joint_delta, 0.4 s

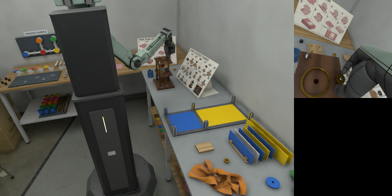R joints 61 35 81 16 -83 -25, 482 -562 257, 0 0 -100, 84 -54 0, 18, tips 19 30 148, 20 82 150, 8 52 86, -14 50 76. Torso joints 726. Base. Camera -1051 -116 885, 83 -13 -54, -19 -98 -7

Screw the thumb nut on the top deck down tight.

R507509484531491448501t500500500i500500500m499500504r500499504 B500500500
